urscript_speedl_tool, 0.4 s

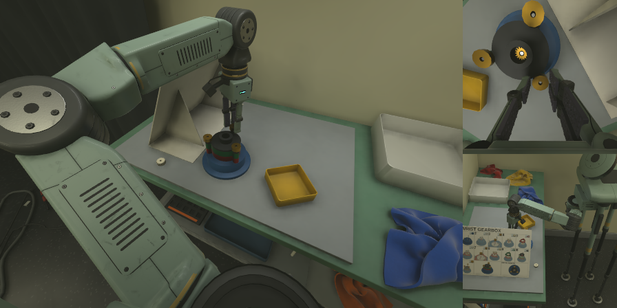R 8 329 461, 0 100 0, -47 0 88, 31. Base. Head 18 45. Camera 458, 0 71 71, 100 0 0

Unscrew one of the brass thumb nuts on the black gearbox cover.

speedl(in_tool([0.000, 0.000, 0.004, 0.00, 0.00, 2.14]), a=5)
rq_move(190)
set_base([0.000, 0.000, 0.000])
set_head([0.00, 0.00])
